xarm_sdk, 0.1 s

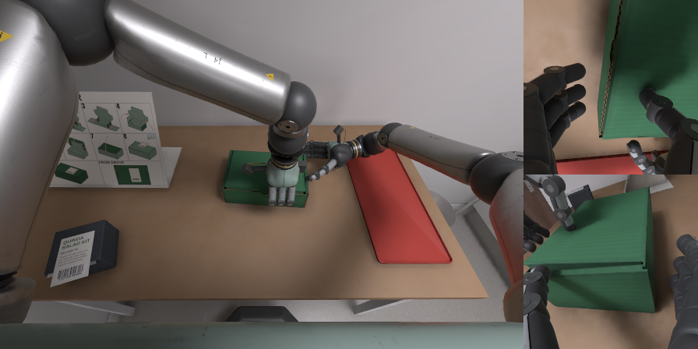R 589 -142 874, -21 96 -17, 96 16 -24, 126, tips 0 -75 145, 23 73 146, 0 73 146, -23 73 147. L 472 -52 899, 13 0 -99, 99 0 13, 56, tips 0 39 145, 23 -34 146, 0 -34 146, -23 -34 146. Base. Head 0 52. Camera 131 -2 1406, 61 0 -79, 0 -100 0
right.set_servo_cartesian([589.0, -142.0, 873.6, -126.3, -72.9, 47.2])
right.set_gripper_position(850)
right.move_thumb(0.0, -74.6, 144.9)
right.move_index(23.0, 72.6, 146.3)
right.move_middle(0.0, 73.3, 146.3)
right.move_ring(-23.0, 73.1, 146.9)
left.set_servo_cartesian([472.4, -51.7, 899.2, 172.3, -0.1, 89.8])
left.set_gripper_position(375)
left.move_thumb(0.0, 39.4, 144.9)
left.move_index(23.0, -33.6, 146.3)
left.move_middle(0.0, -33.8, 146.2)
left.move_ring(-23.0, -34.3, 146.3)
base.move(0.0, 0.0, 0.0)
head.move(-0.1, 52.1)

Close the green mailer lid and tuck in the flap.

right.set_servo_cartesian([589.0, -141.8, 873.3, -126.2, -72.9, 47.1])
right.move_thumb(0.0, -74.8, 144.8)
right.move_index(23.0, 72.7, 146.2)
right.move_middle(0.0, 73.4, 146.2)
right.move_ring(-23.0, 72.8, 147.3)
left.set_servo_cartesian([471.6, -51.7, 891.4, 177.0, 0.1, 89.8])
left.set_gripper_position(355)
left.move_thumb(0.0, 36.6, 144.4)
left.move_ring(-23.0, -34.4, 146.3)
base.move(-0.1, 0.0, 0.0)
